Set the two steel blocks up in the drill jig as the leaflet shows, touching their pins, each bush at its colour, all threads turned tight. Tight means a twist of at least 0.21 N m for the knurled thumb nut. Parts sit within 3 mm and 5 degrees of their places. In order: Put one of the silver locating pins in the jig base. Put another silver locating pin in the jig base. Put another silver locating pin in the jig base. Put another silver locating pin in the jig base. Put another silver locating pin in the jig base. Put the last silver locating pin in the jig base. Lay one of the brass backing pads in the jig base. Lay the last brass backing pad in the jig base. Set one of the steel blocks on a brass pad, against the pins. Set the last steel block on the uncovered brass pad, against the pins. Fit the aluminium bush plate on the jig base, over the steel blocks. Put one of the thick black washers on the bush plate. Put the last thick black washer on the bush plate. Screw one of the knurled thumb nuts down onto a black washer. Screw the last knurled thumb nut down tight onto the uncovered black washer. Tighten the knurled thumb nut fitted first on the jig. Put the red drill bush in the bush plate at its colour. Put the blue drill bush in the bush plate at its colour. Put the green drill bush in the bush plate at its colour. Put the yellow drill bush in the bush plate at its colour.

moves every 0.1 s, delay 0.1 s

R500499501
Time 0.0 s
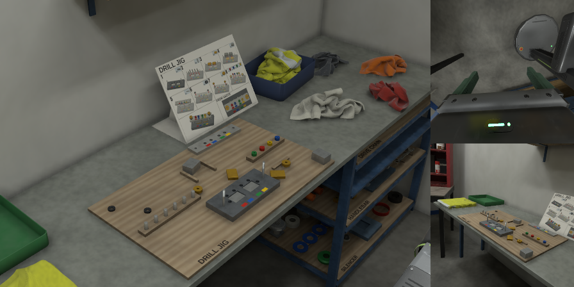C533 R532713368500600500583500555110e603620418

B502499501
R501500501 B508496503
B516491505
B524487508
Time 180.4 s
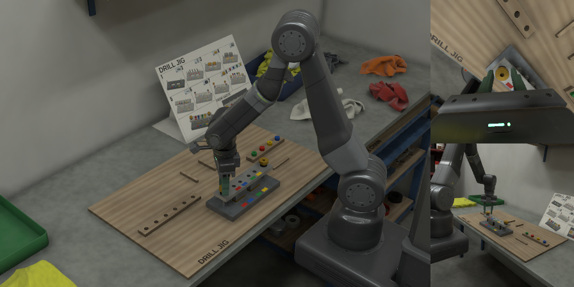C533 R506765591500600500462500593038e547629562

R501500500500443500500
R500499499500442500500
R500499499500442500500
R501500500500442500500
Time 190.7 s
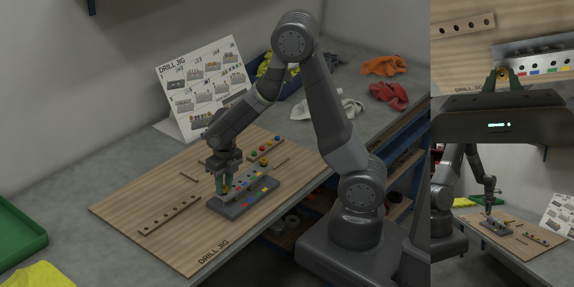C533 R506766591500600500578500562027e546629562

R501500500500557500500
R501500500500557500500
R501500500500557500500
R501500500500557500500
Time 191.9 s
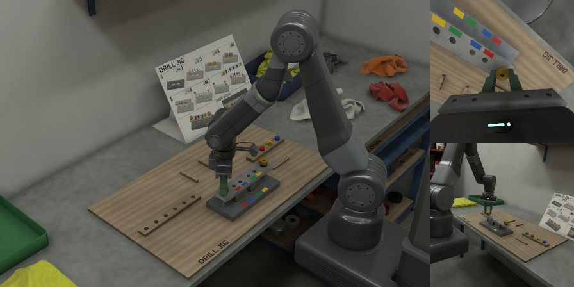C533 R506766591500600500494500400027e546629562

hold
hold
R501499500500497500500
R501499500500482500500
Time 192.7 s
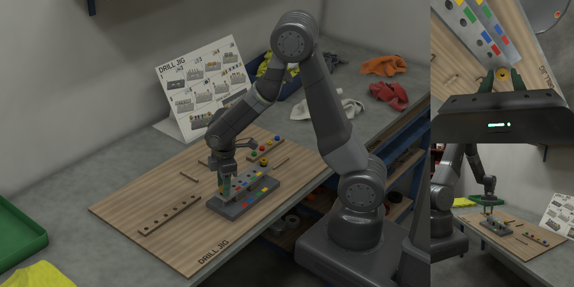C533 R505766591500600500549500413038e546629562

R501499500500444500500
R501500500500444500500
R501500500500443500500
R501499500500443500500
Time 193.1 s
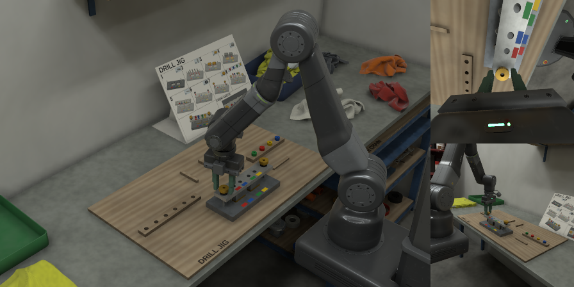C533 R506766591500600500595500469038e546629562

R501499500500444500500
R501499500500444500500
R501500500500444500500
R501500500500444500500
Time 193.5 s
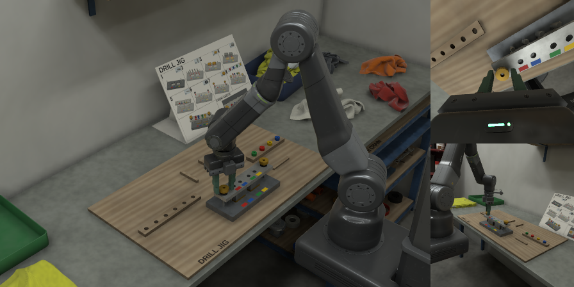C533 R506766591500600500586500552038e546629562

R501500500500445500500
R501499500500452500500
R501499500500461500462
R501499500500475500500
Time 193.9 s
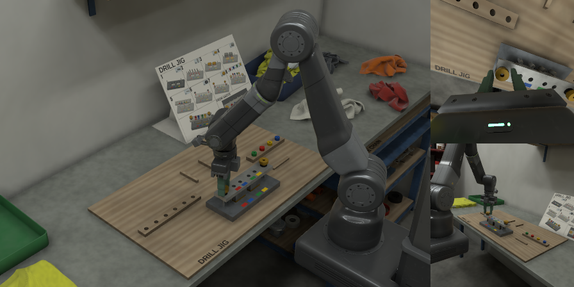C533 R506766591500600500522500597038e546629562

R501500500500488500500
R501500500500495500500
hold
hold
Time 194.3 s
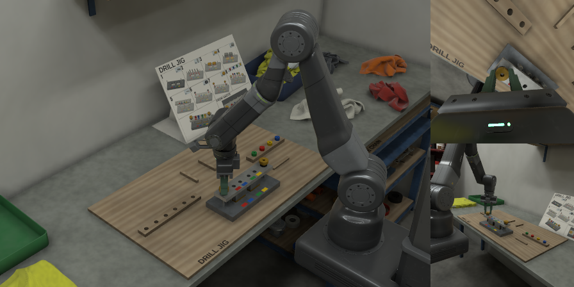C533 R506766591500600500497500600027e546629562

hold
hold
R501500500500518500500
R501500500500536500500
R501500500500547500500
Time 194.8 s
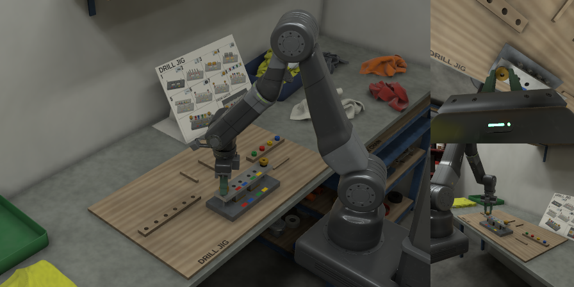C533 R506766591500600500516500599027e546629562

R501500500500552500500
R501500500500554500500
R501500500500555500500
R501500500500555500500
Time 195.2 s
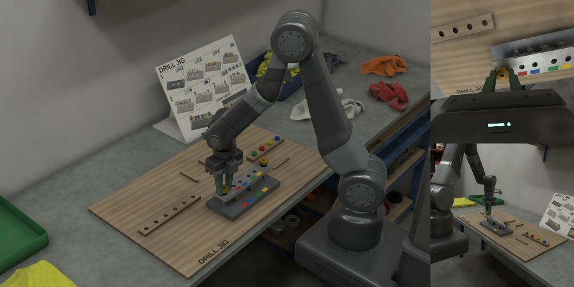C533 R506766591500600500581500559027e546629562

R501500500500555500500
R501500500500553500500
R501500500500549500500
R501500500500541500500
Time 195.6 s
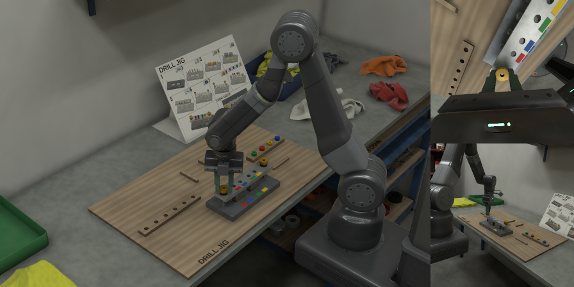C533 R506766591500600500598500482027e546629562

R501500500500535500500
R501500500500530500500
R501500500500527500500
R501500500500525500500
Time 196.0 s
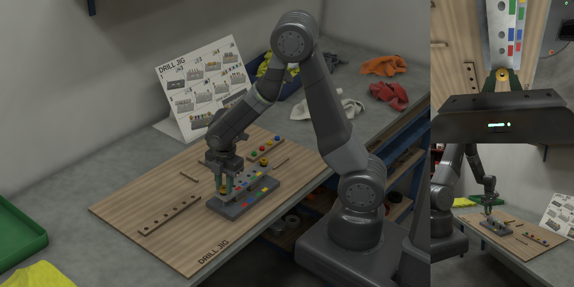C533 R506766591500600500577500436027e546629562

R501500500500525500500
R501500500500526500500
R501500500500526500500
R501500500500524500500
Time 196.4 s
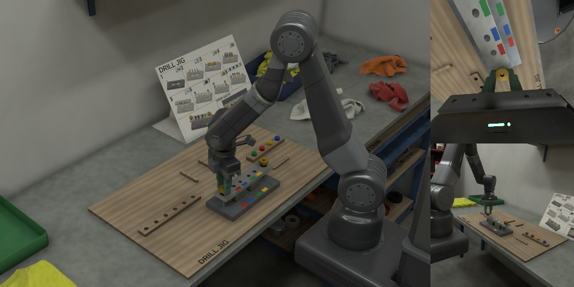C533 R506766591500600500544500410027e546629562

R501500500500521500500
R501500500500513500500
R501500500500506500500
hold
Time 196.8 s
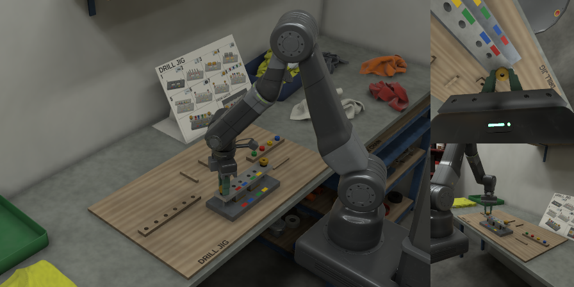C533 R506766591500600500527500404027e546629562

hold
R500500500500502500511
hold
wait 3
R501499500
